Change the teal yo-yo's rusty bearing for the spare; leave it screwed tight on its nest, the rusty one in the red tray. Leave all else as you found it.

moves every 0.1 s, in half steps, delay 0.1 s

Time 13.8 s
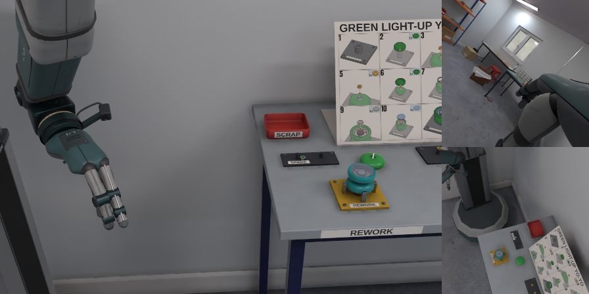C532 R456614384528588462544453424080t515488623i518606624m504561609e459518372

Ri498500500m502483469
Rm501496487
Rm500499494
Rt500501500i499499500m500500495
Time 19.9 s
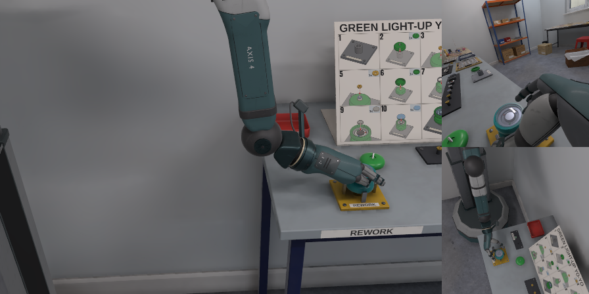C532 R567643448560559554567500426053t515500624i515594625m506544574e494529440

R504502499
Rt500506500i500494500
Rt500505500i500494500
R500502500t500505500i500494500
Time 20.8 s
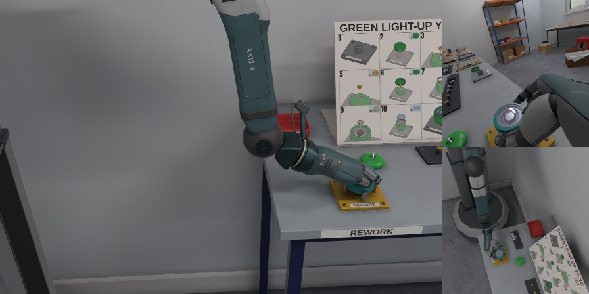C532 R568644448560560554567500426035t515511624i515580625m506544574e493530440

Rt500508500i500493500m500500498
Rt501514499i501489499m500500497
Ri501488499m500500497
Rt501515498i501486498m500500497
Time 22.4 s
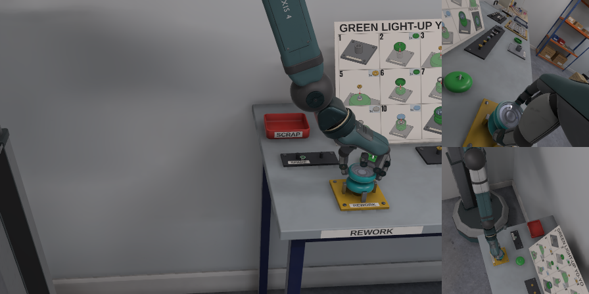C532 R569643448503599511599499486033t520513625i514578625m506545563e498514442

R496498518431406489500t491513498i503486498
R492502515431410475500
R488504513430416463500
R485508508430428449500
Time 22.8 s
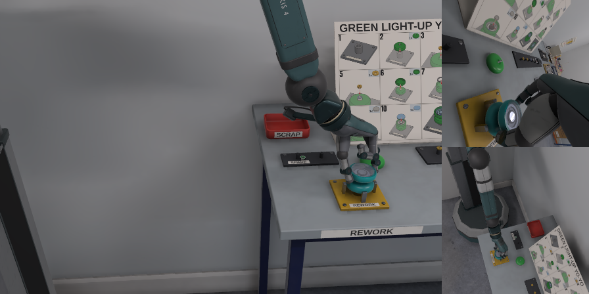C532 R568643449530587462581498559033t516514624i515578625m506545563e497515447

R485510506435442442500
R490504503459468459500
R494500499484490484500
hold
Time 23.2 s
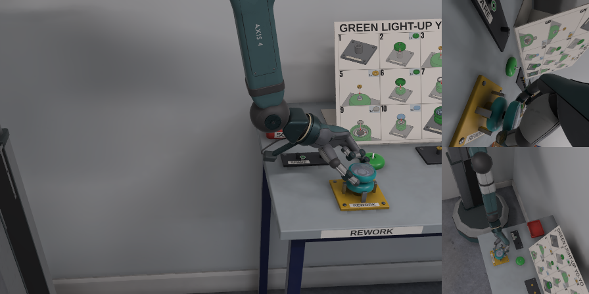C532 R568644450563560451562500579033t515514624i515578625m506545563e495524449

hold
R498496500502502502500t498509499i501489499
R500494498507506507500t499503500i500496500
R507490495531524530500t500499500i500501500
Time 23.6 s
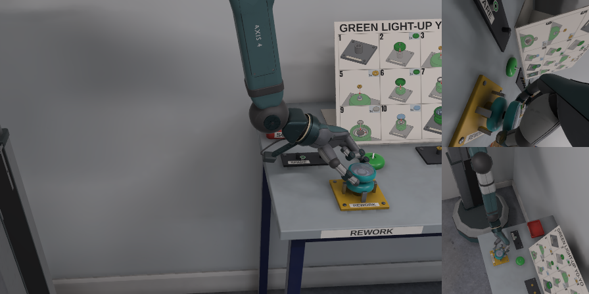C532 R568644450561562451563500578033t515514624i515579626m506545563e495523449

R511488493556548553500t500497500i500503500
R511490491568566555500t500495500i500504500
R511492491569578545500
R509494491569584531500t500498500i500502500m500500502
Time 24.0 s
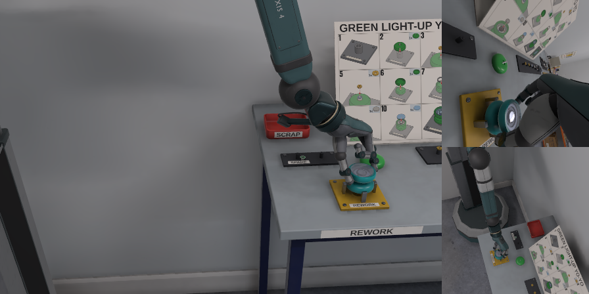C532 R568643449519593468588498548039t515510624i515583626m506545563e498514447

R505496491568590516500m500499506
R501498490568592504500i500501500m500500506
R497500488567590492500m500500506
R491504489569586478500t500501500m500500505
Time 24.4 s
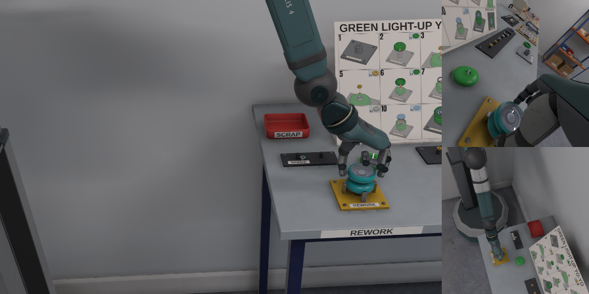C532 R569643449506598520596499473041t515509624i515584626m506544569e498513442

R489508491571578464500m500499504
R487510492573568451500m500499503
R487510492567554444500
R491506495543530463500m500500501
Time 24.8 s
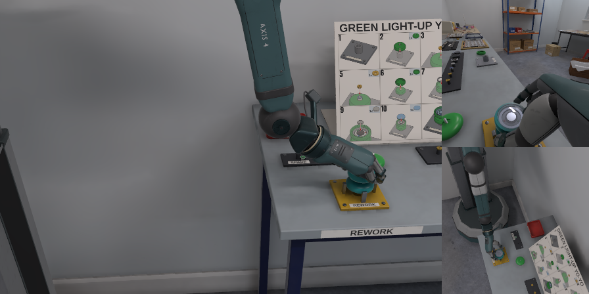C532 R568643448553567552570499429039t515509624i515584626m506543574e495526440

R494504497516510486500
hold
hold
R500500500498498500500t500504500i500496500
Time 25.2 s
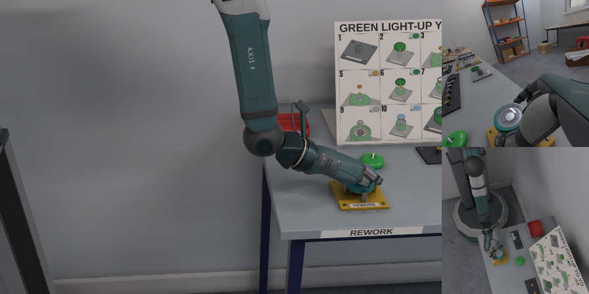C532 R568644448560560554567500426039t515509624i515584626m506543574e493529440

R502500500496498501500
R502500500496498503500t500504500i500495500
R502500500498498504500t500499500i500495500
R502498500498498504500i500499500
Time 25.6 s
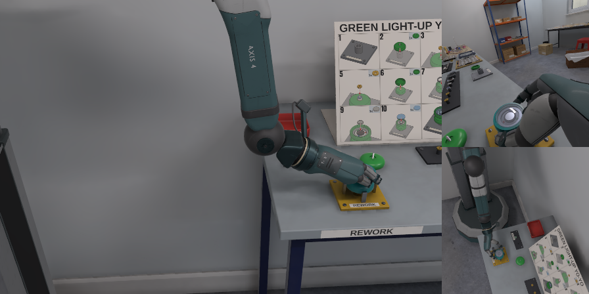C532 R568644448558562553568500427035t515511625i515580626m506543574e494529440

R502498502491494507500t500505500i501496500m500500499
R507496505466476528500t501512499i501491499m500500497
R511492505442454547500t501515498i501488498
R513490508430438548500t501512499i501488498m500500497
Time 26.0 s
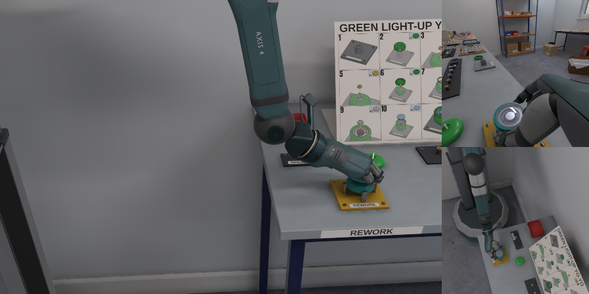C532 R568644448535583544580498440033t516513624i515579625m506543572e497519441

R511492509429426538500t500514498i501486498m500500497
R507492511430418526500m500500497
R502494512432412514500m500500497
R501498512432410500500m500500497
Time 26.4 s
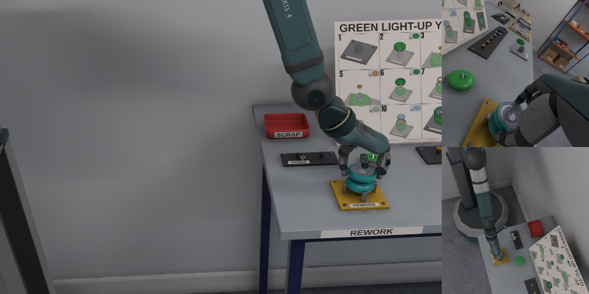C532 R569643449502600509599499490032t516514624i515579625m506543569e498514442

R497500512433410488500
R491500511433414474500t499512499m500500497
R489504509432420461500
R487508504432432449500
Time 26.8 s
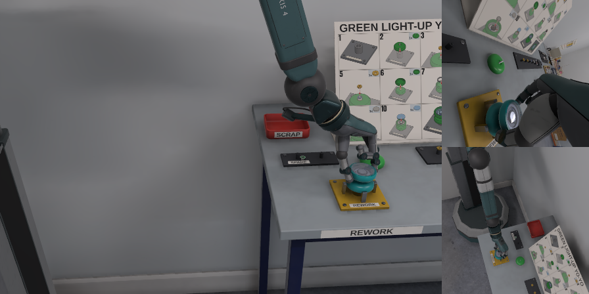C532 R568643449525590465584498554032t517514624i515579625m506543565e498514447

R485508504435444442500t498512498m500501498
R488506502459468461500
hold
hold
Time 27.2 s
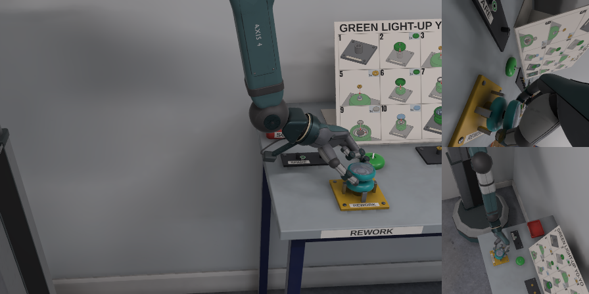C532 R568644450564559451561500579031t517516624i515579625m506544563e495524449

R498498498500500500500t496510499i502485498m500501500
hold
Ri502486498
Rt499505499i501493499
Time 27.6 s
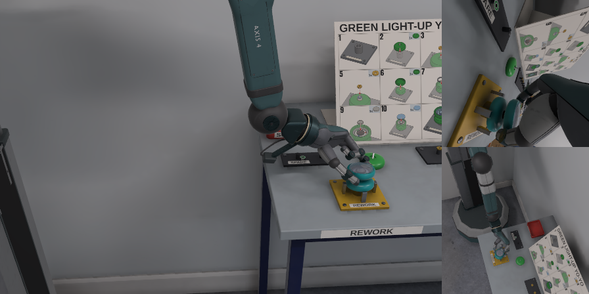C532 R568644450564559451561500579031t517516624i515579625m506545563e495524449

R498498498503502504500t501500500i499500500m500499500
R504496497521516523500t500498500i499502500
R511492495548538548500t500495500i500504500
R513488494566560556500
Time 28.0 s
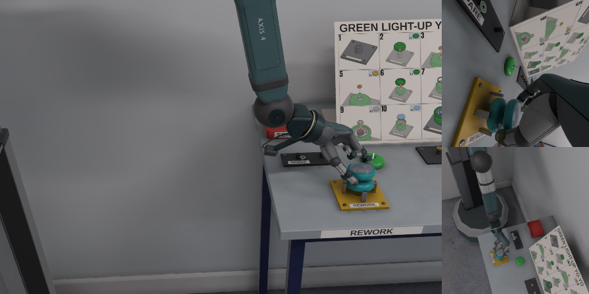C532 R568644450545577455572498570035t517514624i515582625m506544563e497518448

R513490492569574549500
R509492491568582535500t500498500i500501500
R507494491570588523500
R503498488569592509500
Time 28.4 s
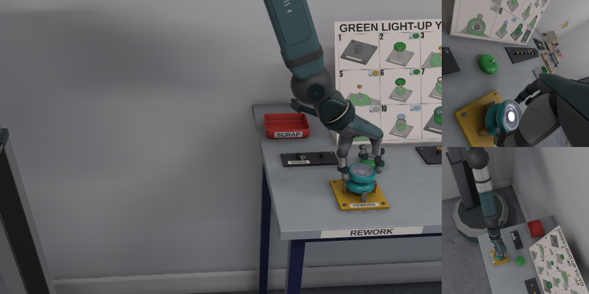C532 R569643449506599485597498524039t517510624i515584625m506544563e498513445

R497502488569592498500m500500502
R493504489568588484500
R491504489570582470500t499500500m500499506
R489508491572572456500m500499506
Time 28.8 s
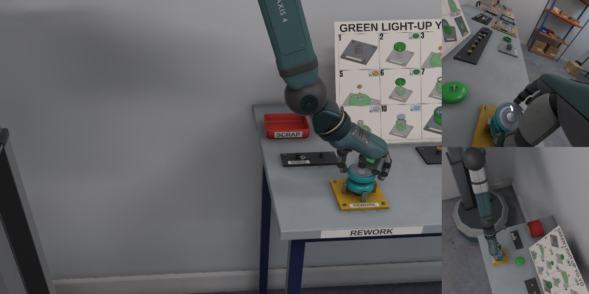C532 R568643449523590537587499450039t517510624i515584625m506544566e497516441

R487512492573560445500t499500500m500500506
R487510494554538452500t499500500m500500504
R492504497525516477500m500500503
Rm500500502
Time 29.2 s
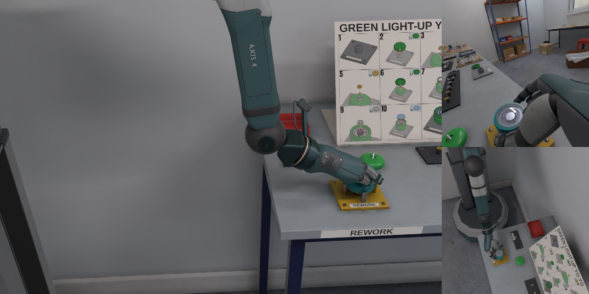C532 R568644448559561554568500426039t516509624i515584625m506543572e494528440

Rm500500502
Rt499501500i500499500
Rt499505500i500495500
R500500500498498502500
R500500500496498503500t500500501i500495500
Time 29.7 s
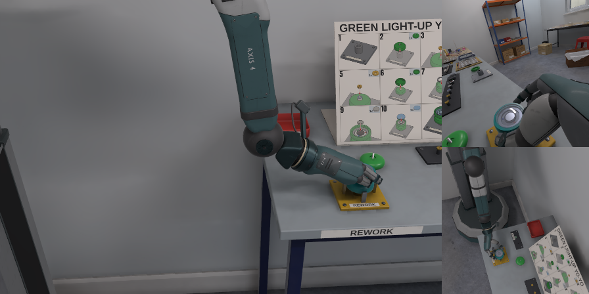C532 R568644448559560554567500426036t515511624i515581625m506543574e493530440

R502500500496498503500t500501500i500499500
R502500500496498503500t500506500i500495500m500500499
R500498500498498504500t500512499i501490499m500500497
R506496503477486519500t500514498i501487498
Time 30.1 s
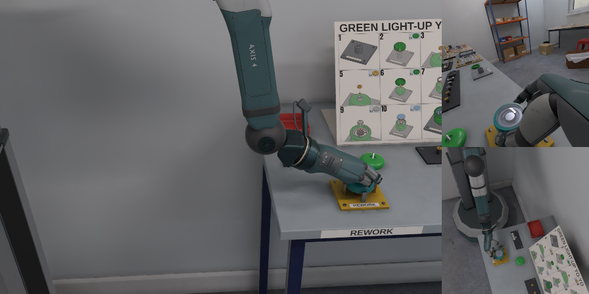C532 R568643448557563553569500427034t515512624i515579625m506543573e494528440

R511494505450464542500m500500497
R513490508434444548500t500515498i501487498m500500497
R511492507428428542500m500500497
R509494509428418529500t500514499m500500497
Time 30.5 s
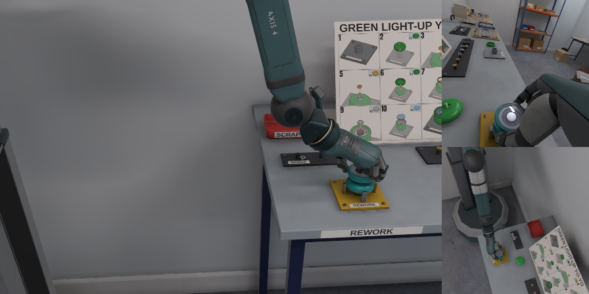C532 R568643449516594530591498459033t516513624i515578625m506543569e498515441

R505494511431414518500m500500497
R501496512433410506500
R499498512432408494500t498514498m500500497
R495500509432412479500
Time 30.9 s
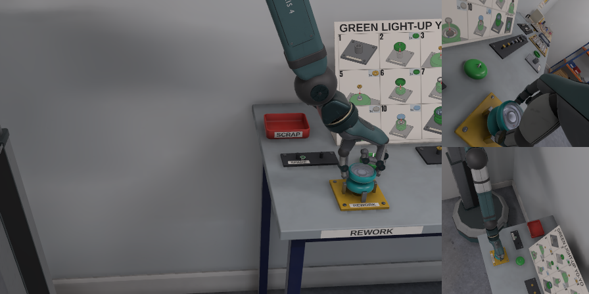C532 R568643449503599490599498517033t517513624i515578625m506543566e498513444

R491504509431416467500
R489506507429426453500m500501498
R487510504431436441500
R489506505448458451500
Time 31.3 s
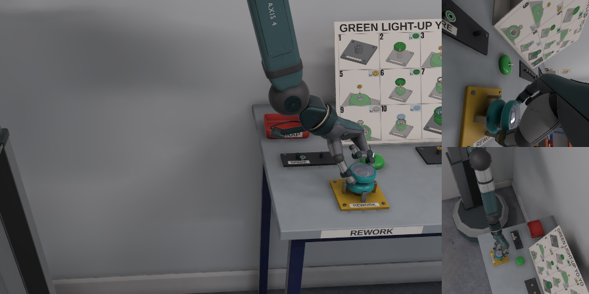C532 R568644449546577455571498570032t517514624i515579625m506544563e497516448

R494502501477482475500
Rt497513498i501485498m500501500
hold
hold
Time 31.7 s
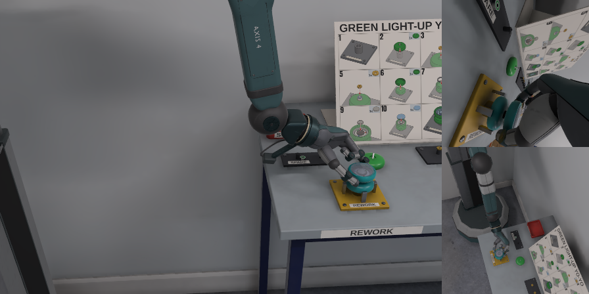C532 R568644450564559451561500579032t517515624i516578625m506545563e495525449

R500496500500500500500
hold
R500494502
hold
hold
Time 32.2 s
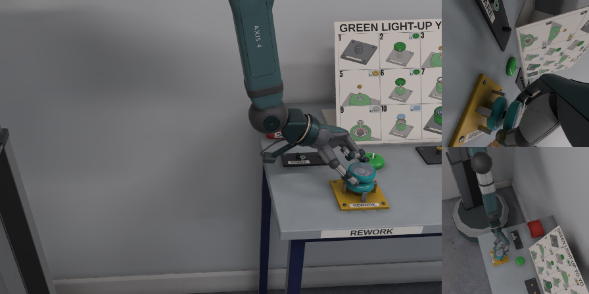C532 R568644450563559451561500579032t517515624i516578625m506545563e495524449

Ri501487498
R500494500t498506500i500494500
R500494500507504507500t500499500i500501500
R506490497532524532500t500498500i500502500
R511488495556546553500t500496500i500504500
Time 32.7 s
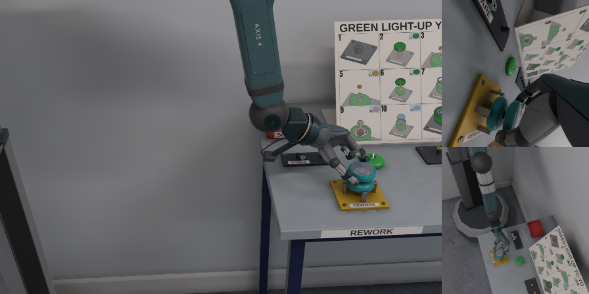C532 R568643450558565452564499577034t517513624i516579625m506545563e496520449

R511490493568564555500t500496500i500504500
R511494493571578545500
R507496491571586531500
R505496489568590517500m500499502
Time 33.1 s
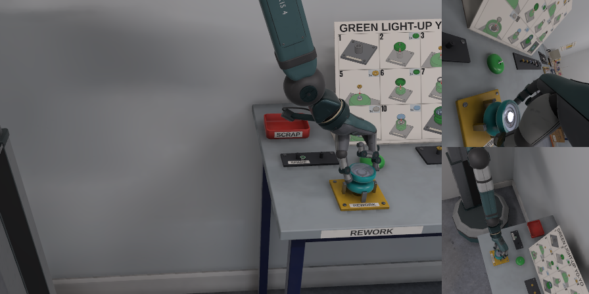C532 R569643449514595473591498541040t517509624i516583625m506545563e498513446

R501498490568590504500m500499505
R495502489569590492500t499500500m500499505
R491506489571586479500m500499505
R489506489571578466500m500499505
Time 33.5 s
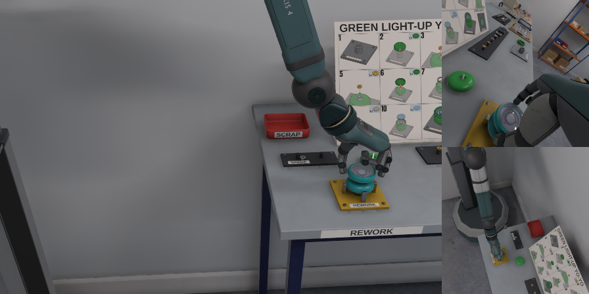C532 R569643449507598520596499473040t516509624i516583625m506544567e498513442

R487510492572568453500i499501500m500500505
R487510494567552444500
R491506495543530461500m500500502
R496502498516510484500
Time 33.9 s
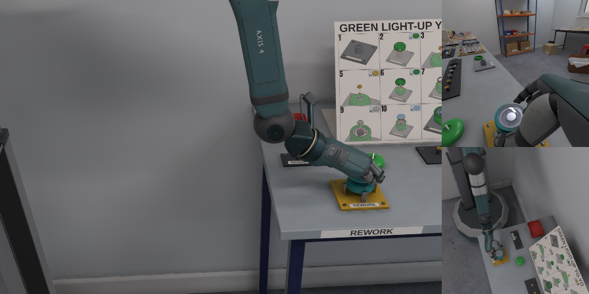C532 R568643449553567552570499429040t516509624i515584625m506544573e495526440

Rm500500501
hold
hold
hold
R500502498
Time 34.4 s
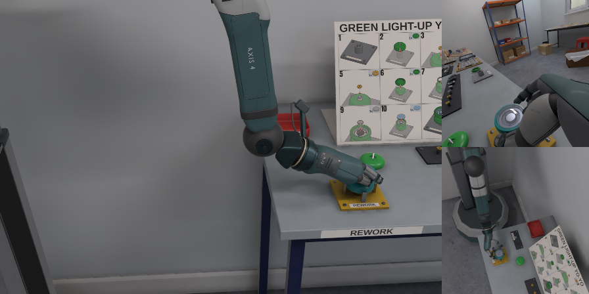C532 R568643448560559554567500426040t516509624i515584625m506544574e493529440

R500504498
hold
hold
R500500502498500502500t499505500i500495500
R500500502498498504500
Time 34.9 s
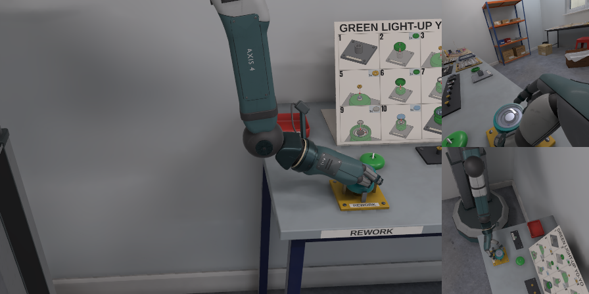C532 R568644448560559554567499426040t516509624i515584625m506544574e493530440

R502500502497498506500i500495500
R502500500497498506500t500499500i500495500
R502500500496498503500t500502500i500497500
R502498500491494507500t501508499i501493499m500500498
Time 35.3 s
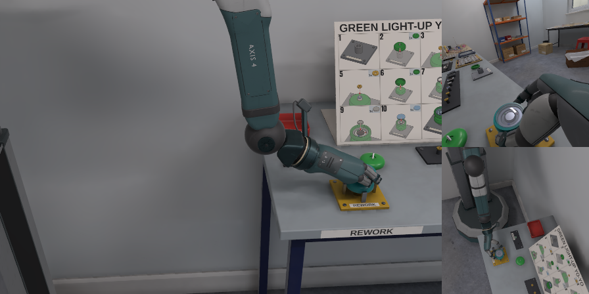C532 R568644448557563553568500427036t515511624i515579626m506544574e494528440

R507494505466478528500t501514499i502489499m500500497
R513492508442454547500i501488499
R511492507432438548500t500515499i501486498m500500497
R511492507429424538500m500500497
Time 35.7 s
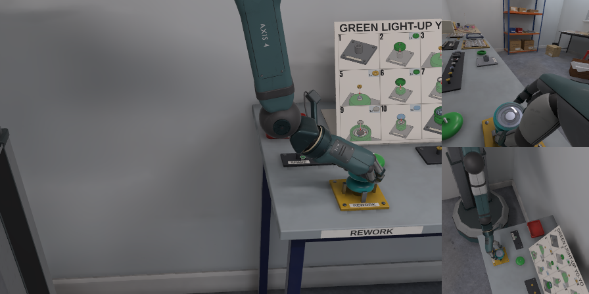C532 R568643449528587540584498445033t516513624i515578625m506544571e497516441

R509494509431416524500m500500497
R505496511432412512500t498514498m500500497
R501498512434410500500
R497500512433410488500t498515498m500500497
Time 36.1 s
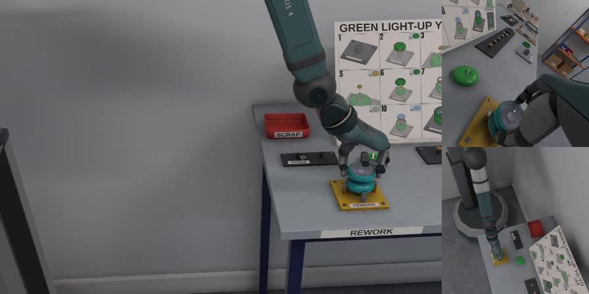C532 R568643449501600497600499507032t517513624i515577625m506544567e498513444

R493502511433414474500
R491504509432420461500m500500497
R489506507432430447500
R487508504435444442500
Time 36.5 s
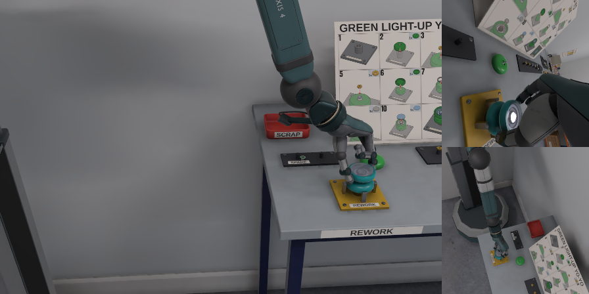C532 R568644449537583458576499565032t516514624i515577625m506544564e497518448

R492504503460468461500m500501499
R496498501486490484500
hold
hold
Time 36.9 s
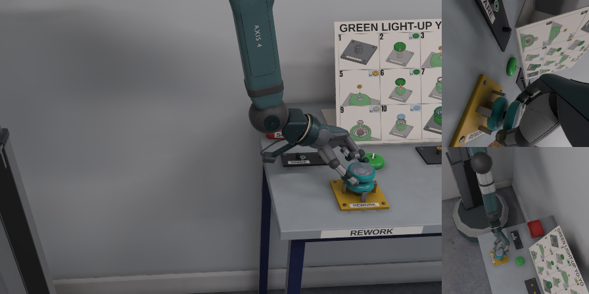C532 R568644450563560451561500579031t516515624i516577625m506545563e495524449

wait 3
R500494502
hold
hold
R500494502502500502500t498510499i501490499
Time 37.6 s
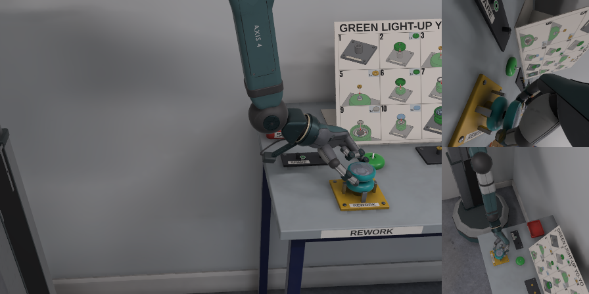C532 R568644450563560451561500579031t517515624i516577625m506545563e495524449

R500494500507504507500t499504500i500496500
R506490499531524530500t500499500i500501500
R512488497556546553500t500497500i499503500
R511490493568566557500t501495500i500505500
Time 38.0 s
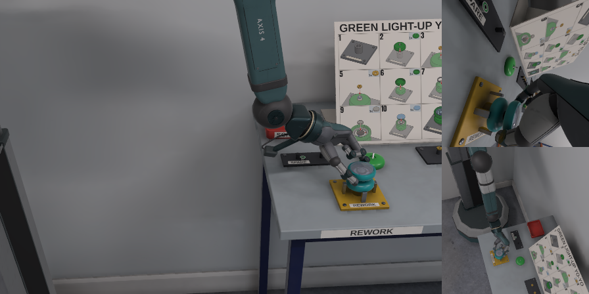C532 R568643450554570453567498574032t516514625i516577626m506545563e496520449

R509494493571578545500t500495500i500507500m500499505
R507496491571586531500t499497500i500505500m500498507
R505496489568590519500t498499500i499502500m500499509
R499498490568592504500m500500506
